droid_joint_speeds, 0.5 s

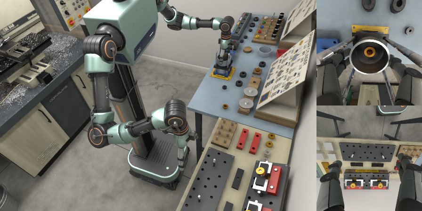R joints 7 41 118 46 -111 -70, 437 -361 1097, 12 2 -99, 0 100 2, 126, tips 0 -75 146, 12 74 147, -12 74 147. L joints -1 39 98 39 -95 89, 417 433 964, 0 0 -100, -11 -99 0, 81, tips 0 51 145, 12 -47 147, -12 -47 146. Torso joints 892. Base. Camera 607 -760 1866, -37 57 -74, 91 39 -15

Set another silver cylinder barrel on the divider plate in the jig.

[0.00, 0.00, 0.00, 0.00, 0.00, 0.00, 0.00, 0.000, 0.000, 0.000, 0.000, 0.000, 0.000, 0.000, 0.000, 0.000, 0.00, -0.04, -0.05, -0.05, 0.03, -0.03, 0.48, 0.000, 0.000, 0.000, 0.000, 0.000, 0.000, 0.000, 0.000, 0.000, 0.000, 0.000, 0.000, 0.000]
